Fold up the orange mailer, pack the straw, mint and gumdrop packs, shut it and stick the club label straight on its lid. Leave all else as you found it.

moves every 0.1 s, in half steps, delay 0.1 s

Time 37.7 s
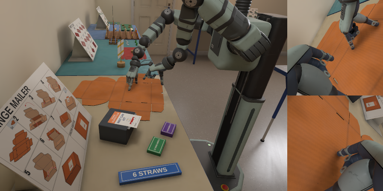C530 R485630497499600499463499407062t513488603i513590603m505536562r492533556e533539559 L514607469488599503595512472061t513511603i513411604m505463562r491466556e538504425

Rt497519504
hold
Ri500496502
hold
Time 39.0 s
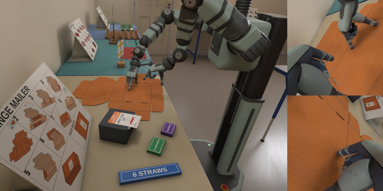C530 R485630497499600499463499407062t513489603i513590604m505536562r492533556e533539559 L514609469488599503595512472055t513507604i513416605m505463562r491466555e537506426

L515528507500502500500i499500500m500500501
Ri500495502 L515530507t500499500i500498499m500500501r500500501
L515530507t500488502i500509502m500500499r500500499
L515528509t500499500i500499500m500500499r500500501
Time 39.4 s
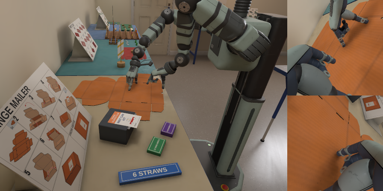C530 R485630497499600499463499407061t513489603i513590604m505536562r492533556e533539559 L518615471488599503595512471047t513501605i513420606m505463563r491466555e535510433

Rt497519503 L515528509t500499496i500500497
L515530507i500497497r500500501
L513530507t500498493i500501496
Ri500495502 L515530507t500497494i500503494
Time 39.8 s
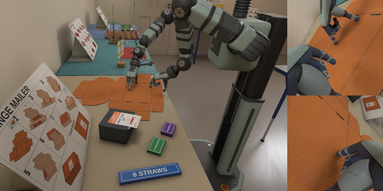C530 R485630497499600499463499407061t513489603i513589604m505536562r492533556e533539559 L521621473488599503595512471044t513499601i513421604m505463562r491466556e533516442

Ri499495502 L515528507t500496494i500504494
L515528509t500495493i500504494
Rt497520504 L515528509t500496495i500504494e490542519
L513530507t500495496i500504494e484550501
